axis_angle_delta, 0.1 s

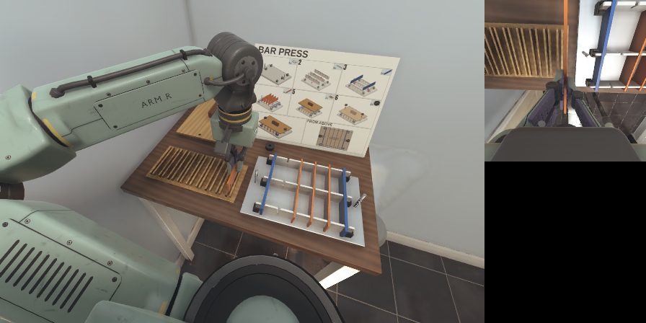R 533 107 964, 0 1 -100, -6 -100 -1, 3. Base. Head 14 50. Camera 231 18 1345, 63 15 -76, 24 -97 0

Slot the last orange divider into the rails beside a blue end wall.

position: -0.2 -5.7 0.0; rotation: -1.00 0.01 -0.01 0.5; gripper: 0.0
base: 0.0 0.0 0.0
